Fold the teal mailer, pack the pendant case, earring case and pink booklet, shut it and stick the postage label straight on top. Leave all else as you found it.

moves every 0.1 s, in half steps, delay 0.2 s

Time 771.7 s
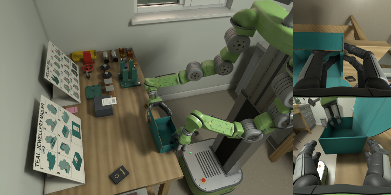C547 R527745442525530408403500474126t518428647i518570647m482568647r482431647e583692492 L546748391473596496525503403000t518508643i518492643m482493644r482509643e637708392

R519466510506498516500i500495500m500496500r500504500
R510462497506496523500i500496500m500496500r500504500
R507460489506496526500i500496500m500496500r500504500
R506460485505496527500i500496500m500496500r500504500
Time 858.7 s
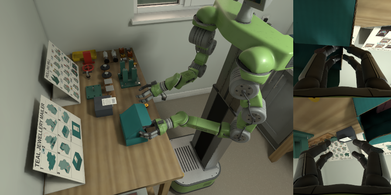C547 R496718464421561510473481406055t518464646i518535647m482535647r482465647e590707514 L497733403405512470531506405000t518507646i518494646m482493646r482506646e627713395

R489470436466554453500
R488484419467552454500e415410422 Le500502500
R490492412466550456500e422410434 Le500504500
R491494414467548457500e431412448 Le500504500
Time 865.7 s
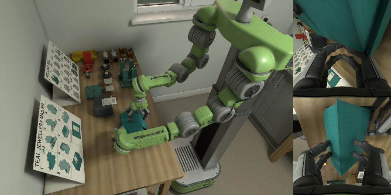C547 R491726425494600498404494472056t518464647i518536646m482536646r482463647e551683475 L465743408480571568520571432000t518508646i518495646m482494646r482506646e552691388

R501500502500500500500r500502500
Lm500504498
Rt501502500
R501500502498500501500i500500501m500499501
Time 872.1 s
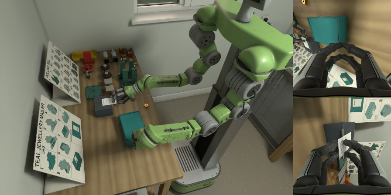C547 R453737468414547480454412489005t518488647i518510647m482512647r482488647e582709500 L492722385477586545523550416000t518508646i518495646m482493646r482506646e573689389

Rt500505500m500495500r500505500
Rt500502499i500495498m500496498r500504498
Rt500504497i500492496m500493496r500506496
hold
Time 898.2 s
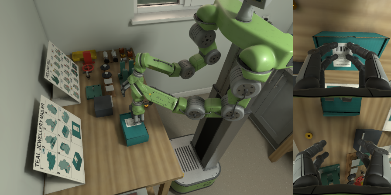C547 R479721468471595491409470471079t518452647i518547646m482547647r482453647e565692495 L490737429497600499530500405022t519519646i518481646m482481646r482519647e566689413

L456506484
L484514493
L502518499
L504512499
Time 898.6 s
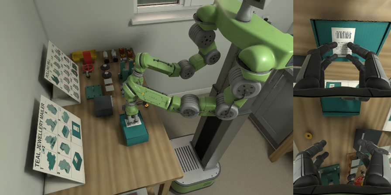C547 R479721468471595491409470471079t518452647i518547646m482547647r482453647e565692495 L481735427497600499531500405023t519520647i518480647m482480647r482520647e557686413

hold
L504512499i500501500
hold
hold
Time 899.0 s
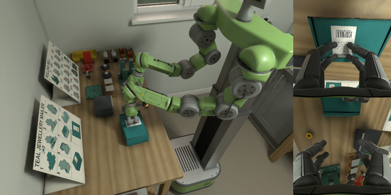C547 R480721468471595491409469471079t518452647i518547646m482547647r482453647e565692495 L481737426496600499531500405023t519519647i518480647m482481647r482520647e557686413

L504484499503500503500t500499499
L508460491502502506500t500502499i500498500m500497500r500502500
L520444465503502510500t500508500i500491500m500492500r500508500
L537450435505500512500t500514501i500486500m500487500r500513500
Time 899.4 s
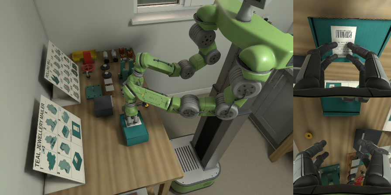C547 R479721468471595491409470471079t518452647i518547646m482547647r482453647e565692495 L481736426496600499530501405022t519519647i518481647m482480647r482520647e558686413

L549460415506500513500t500517500i500483500m500483500r500517500
L553468407504502515500t500518500i500482500m500482500r500519500e560524463
L552472405503502513500t500515500i500484500m500484500r500517500e556522467
L550472407503502510500i500489500r500511500e551514471
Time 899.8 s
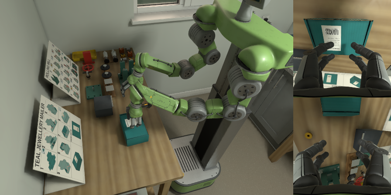C547 R479721468471595491409470471079t518452647i518547646m482547647r482453647e565692495 L488725413486599503529507405053t519535647i518466647m482466647r482534647e571689405

L548470408503500510500
L550472407505500512500
L552472405505502512500
Rt500498500i500503500m500503500r500497500 L549472412503502510500t500503500i500497500m500497500r500503500
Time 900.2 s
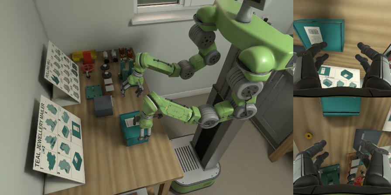C547 R479721468471595491409470471079t518452647i518547646m482547647r482453647e565692495 L497720396478597506527512405077t519547647i518453647m482454647r482547647e580691401

Rt500492500i500508500m500509500r500492500 L532482445t500509500i500492500m500491500r500508500
Rt500487500i500513500m500514500r500486500 L512494480500500503500t500514500i500486500m500486500r500513500
Rt500483500i500517500m500517500r500483500 Lt500516500i500483500m500483500r500517500
Rt500483500i500518500m500518500r500482500 Lt500517499i500482499m500482499r500518499
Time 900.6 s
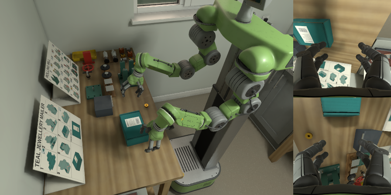C547 R479721468471595491409470471084t518450647i518550646m482550647r482450647e565692495 L505714379470595509525517405084t519550647i518450647m482450647r482550647e587691397

Ri500514500m500514500r500486500 Lt500512500i500486499m500486499r500514499
Rt500493500 Lt500507500
Rt500496500m500502500r500498500 Lt500503500i500497500
Rt500498500
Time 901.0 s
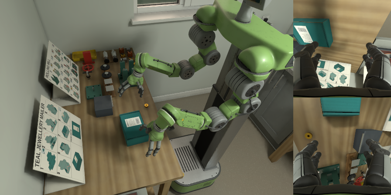C547 R479721468471595491409470471126t518428647i518573647m482573647r482427647e565692495 L505715379470595509525517405126t519572647i518427646m482427646r482572646e588692397

hold
hold
hold
hold
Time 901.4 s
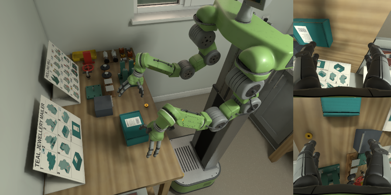C547 R479721468471595491409470471126t518426647i518574647m482574647r482426647e565692495 L505714379470595509525517405126t519574647i518426646m482426646r482574646e588692398

hold
hold
hold
hold
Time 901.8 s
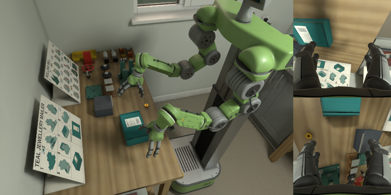C547 R479721468471595491409470471126t518426647i518574647m482574647r482426647e565692495 L505715379470595509525517405126t519574647i518426646m482426646r482574646e587692397

hold
hold
hold
hold
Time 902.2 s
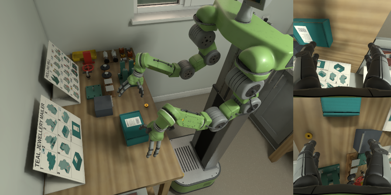C547 R479721468471595491409470471126t518426647i518574647m482574647r482426647e565692495 L505715379470595509525517405126t519574647i518426646m482426646r482574646e588692398

done
